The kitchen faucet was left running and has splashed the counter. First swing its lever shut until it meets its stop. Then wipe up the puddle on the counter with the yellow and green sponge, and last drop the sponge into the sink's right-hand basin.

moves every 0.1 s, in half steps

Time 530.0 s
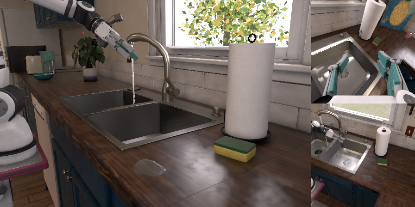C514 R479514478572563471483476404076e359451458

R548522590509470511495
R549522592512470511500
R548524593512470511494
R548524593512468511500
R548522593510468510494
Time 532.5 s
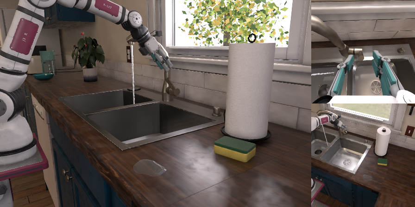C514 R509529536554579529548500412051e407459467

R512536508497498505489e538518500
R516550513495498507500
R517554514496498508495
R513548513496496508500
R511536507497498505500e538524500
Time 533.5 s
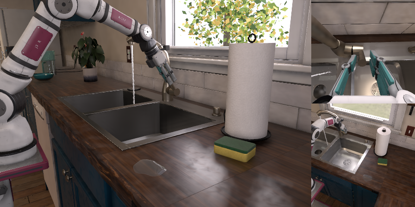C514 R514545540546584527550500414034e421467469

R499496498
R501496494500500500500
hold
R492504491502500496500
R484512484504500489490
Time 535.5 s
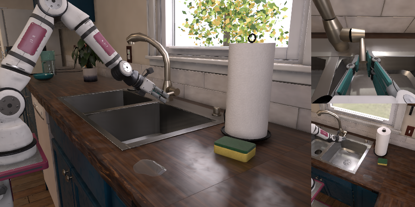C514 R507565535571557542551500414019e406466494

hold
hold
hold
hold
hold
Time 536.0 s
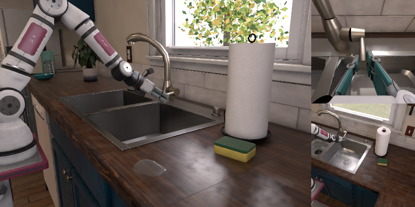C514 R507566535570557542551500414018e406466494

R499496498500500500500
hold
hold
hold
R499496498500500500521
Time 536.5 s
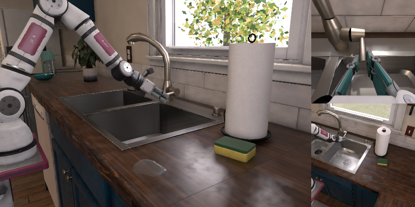C514 R507566535570558542551500414018e406466494

hold
hold
hold
R495494497500502500500
R477488488498508504500
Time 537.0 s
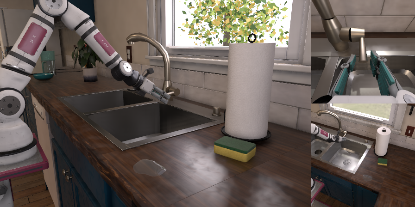C514 R507566535570558542551500414039e406466494

R458476475498512507506
R441458460498518510500
R436448447499522511509
R442450436500524513500
R456458430500524513504
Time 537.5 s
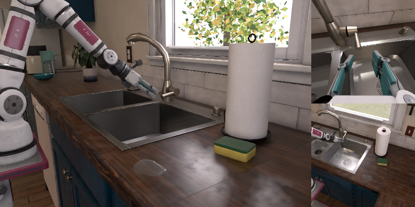C514 R493556523571565529535504406050e388457484

R468464420499524514500
R481468404499526514504
R499478392499528514500
R515488389499528514504
R525494389497526513500
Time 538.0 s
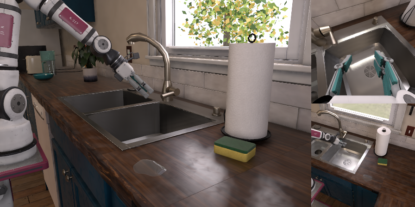C514 R490550497566574512511506401062e380453472

R530498392497524513500
R533498395499524511503
R536500396499524511500
R540500397499524511504
R544500399499524511500
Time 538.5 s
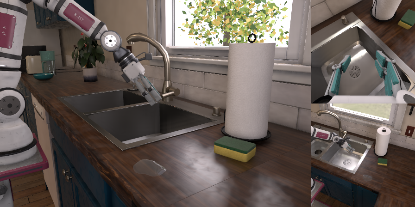C514 R499550469558581497487505401069e389454470

R547498399499524508504e557514494
R551498401497526503500e558516486
R554498402496528498503e558518486
R558500406495528497500e562522488
R562498408495526494504e565526491
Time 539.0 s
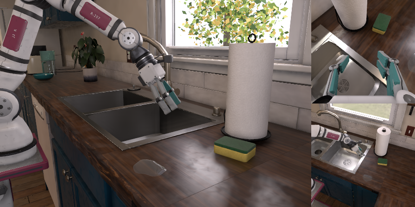C514 R514551442553583481463503407076e406459467

R563498410495526494500
R564498411495528497504
R567498414495528497500
R565498415495526494503
R560496419495524494500
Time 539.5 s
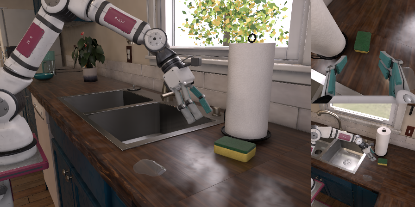C514 R533552418549580465441501419087e426470465

R552496431496522495500
R539496453496516495500
R523496471497510497500
R508494488
R500494497
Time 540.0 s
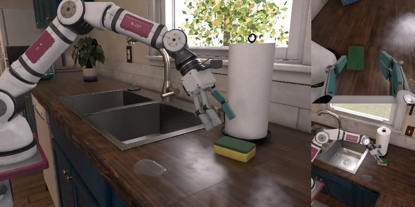C514 R543552406545579458431500428087e437479463

hold
hold
hold
hold
hold
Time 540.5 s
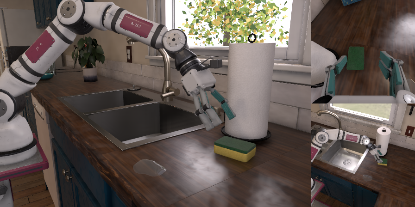C514 R542552406545578457431500427087e437479463

R497494503
hold
R498496501
hold
R500498500
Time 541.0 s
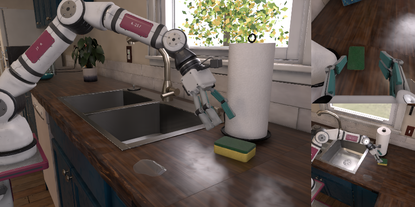C514 R543552406545578457431500427087e436479463

R510508502
R521520506499500498497
R529534507499502498500e533536512
R529542504500502500496e536542509
R523546502
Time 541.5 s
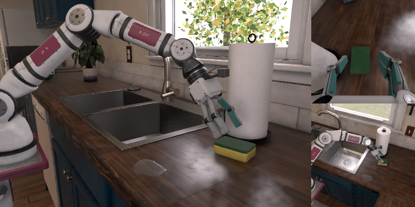C514 R549559408545578457430500428082e443486465

R515544496
R509536495
R505530496
R502514499
hold
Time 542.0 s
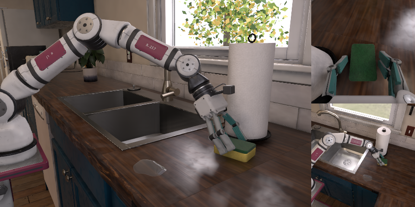C514 R552569407545578457430500428082e447492464

R497496500
R497496500500500500466
hold
hold
R497496500
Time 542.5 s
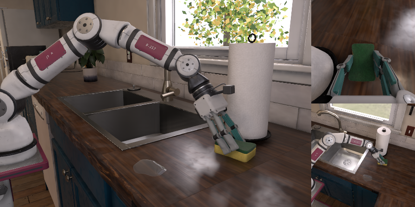C514 R552569407545578457430500428051e447491464

hold
hold
R499498498500500500497
hold
hold
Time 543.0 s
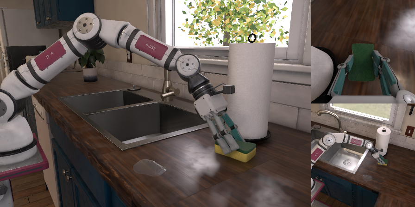C514 R552569407545578457430500428050e447491464

hold
hold
R486480496
R470462491
R448450481499498498500
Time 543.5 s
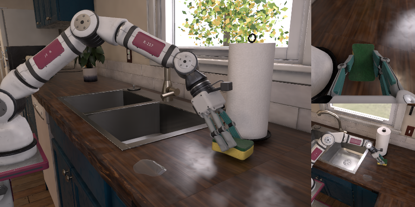C514 R549565406545578457430500428049e445488464

R427454474500496500500
R409468468500494500500
R401484465500492500500
R397494463500490500500
R397496463500490500500e424446451
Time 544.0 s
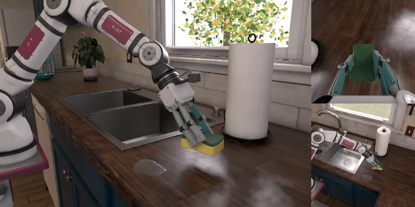C514 R525559397548578459435500424049e427470458

R397496463501492502500e422450445
R398496464501492502500e422458445
R402500466501490502500e424466446
R409508468500490500500e431474451
R429522473500494500500e457488463
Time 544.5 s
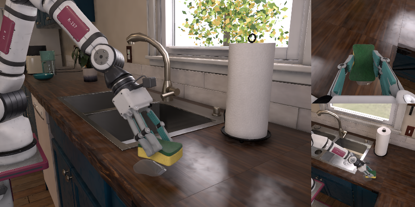C514 R498560387552577464442500418049e406459444

R449534482e485498476
R468538490
R481530492
R490518498501500502500
R494504499
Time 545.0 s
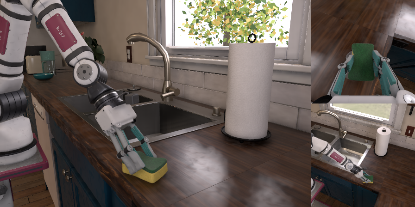C514 R490569385552578464443500418050e405460440

hold
hold
R507500499
R517500499
R526500507
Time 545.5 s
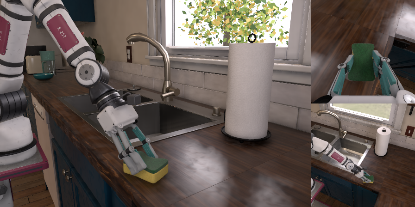C514 R492569385551578465443500418050e407460440

R532500517
R530500530
R523498538
R512498540
R500498534
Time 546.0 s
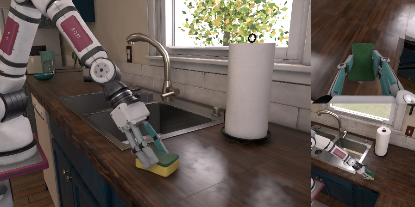C514 R498569392551578464443500418050e411461446

R488498526
R480500517
R472500500
R466500487
R466498474
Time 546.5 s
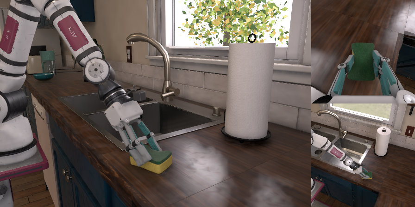C514 R493569394552578464443500418050e408460449

R469498466
R480498462
R491498464
R503498472
R511500478
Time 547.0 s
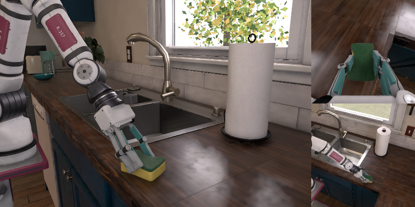C514 R490569386552578465443500418050e405460441

R515500487
R517498496
R513498500
hold
R502498499
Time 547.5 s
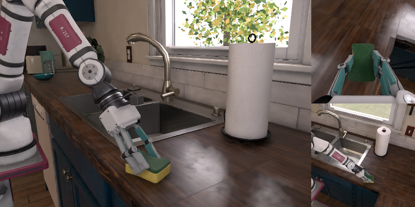C514 R493569384551578465443500418050e407461440

hold
R500496500
R501480507500496500500
R502458522500490500500
R504440543500484500500
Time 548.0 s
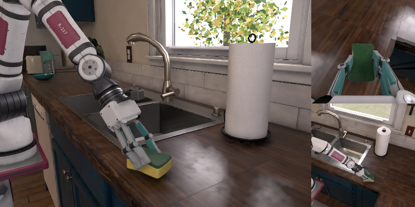C514 R493565387552578466446500416049e403459439

R508436566500478500500
R510452588500476503500
R511474602500476503500
R513490611501476502500
R513496611501476502500
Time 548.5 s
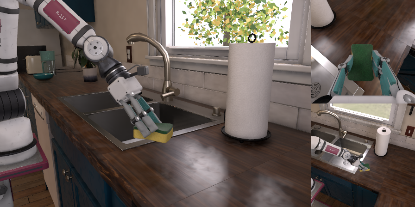C514 R496555411557579478466499406049e393455443

R512498612501476502500
R513496611501478502500
R513496611501478502500
R512498609501476502500
R512502609501476502500
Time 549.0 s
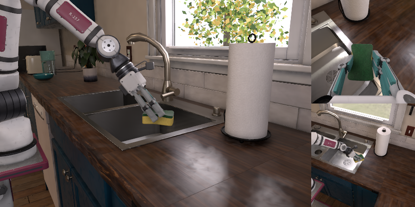C514 R500555441559580491487499401049e393454448

R512508609501476502500
R512520606501474502500
R511536602501474502500
R510556590501474502500
R508572579501474502500
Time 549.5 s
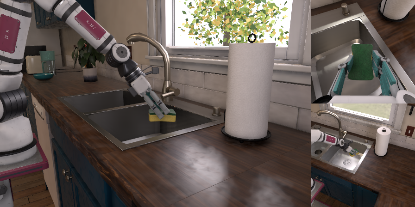C514 R503562467558581504508499400049e402457452

R506584565501474502500
R503592554501474502500
R501592543503478500500
R500586538503480500500
R501566530500484500500
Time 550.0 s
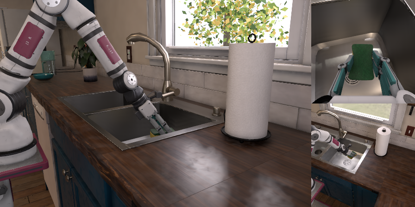C514 R505589484554582519533501406049e422467463

R501544517500490500500
R499522508500494500500
hold
hold
hold
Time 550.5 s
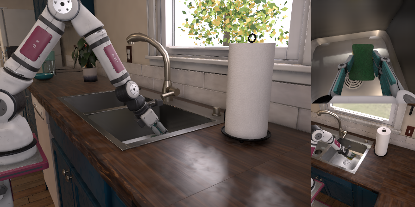C514 R505596487553582522538500407049e427471467

hold
hold
hold
hold
R499496498500500500536
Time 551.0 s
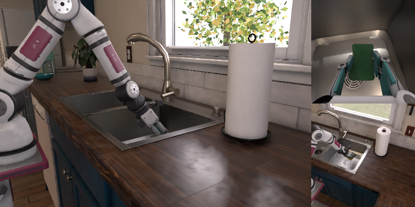C514 R505596487553582522537500407049e427471467

hold
hold
hold
hold
hold
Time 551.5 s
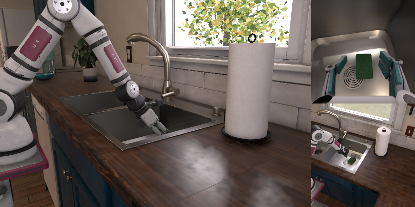C514 R506596487553582522537500407085e427471466

R496486498
R493464495
R491444495499500498506
R489434496
R487434497500500500509
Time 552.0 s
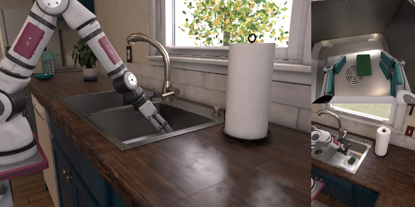C514 R504586486553582521538500407091e419465460

R489432493
R489432493
R489430493500500500503
R488424495
R486420496
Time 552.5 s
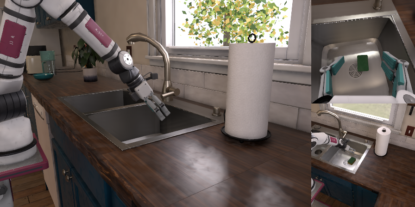C514 R501567485553582521537499407098e408461441

R486428496
R490446498
R494468499
R497488500502500499503
hold
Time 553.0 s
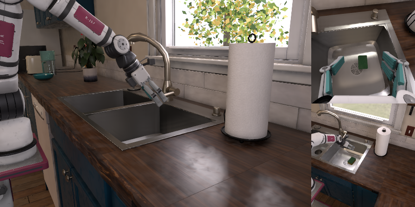C514 R499556484553582521537500407100e400459435

hold
R497496500
hold
hold
hold
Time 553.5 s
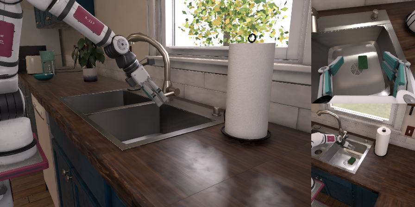C514 R499556484553582521537500407101e400459435

hold
hold
hold
hold
hold
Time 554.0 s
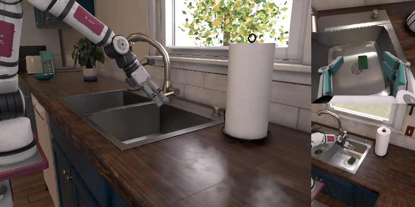C514 R499556484553582521537500407101e400459435

hold
hold
hold
hold
hold
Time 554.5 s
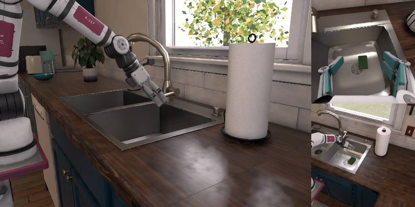C514 R499556484553582521537500407101e400459435

hold
hold
hold
hold
hold
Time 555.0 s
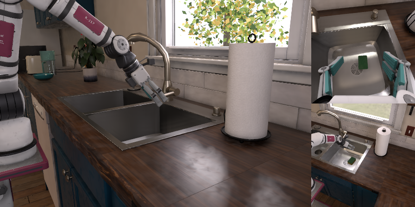C514 R499556484553582521537500407101e400459435

done
